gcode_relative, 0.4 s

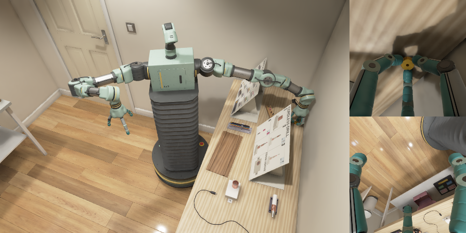R 343 -301 1067, 0 0 -100, 0 100 0, 142, tips 0 -82 147, 71 41 147, -71 41 147. L 175 827 815, 0 1 -100, -68 73 1, 20, tips 0 17 146, 15 -9 146, -17 -9 146. Base. Camera 1273 92 2101, -68 -6 -73, 0 100 -8

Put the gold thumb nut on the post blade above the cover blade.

T2 G91 G1 X-3.1 Y-14.2 Z33.3 A0.0 B0.0 C0.0 S5.3
T2 M100 (thumb) 0.0 -1.7 -0.4
T2 M100 (index) -1.7 0.9 -0.1
T2 M100 (middle) 1.7 0.4 0.0
